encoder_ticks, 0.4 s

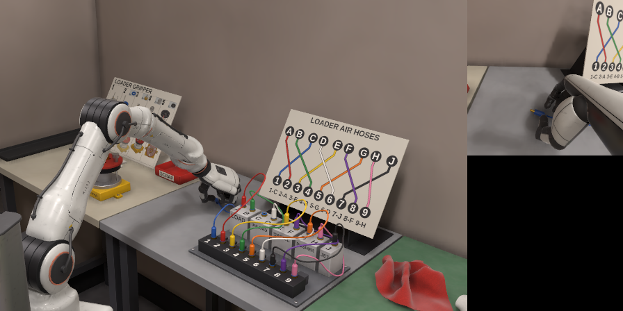R joints 14 38 86 -48 24 84, 818 -204 13, 32 19 -93, 49 -87 -1, 8, tips 24 45 155, 25 88 157, 9 62 105, -14 57 94, -31 56 84. Torso joints 467. Base. Camera -938 -658 890, 91 21 -36, 23 -97 2
2205,2482,3031,1504,2316,2998,8,24,45,155,25,88,157,9,62,105,-14,57,94,-31,56,84,467,0,0,2048

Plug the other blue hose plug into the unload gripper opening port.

2202,2487,3029,1492,2317,3011,8,24,46,155,25,87,157,9,62,105,-14,57,94,-30,56,84,467,0,0,2048
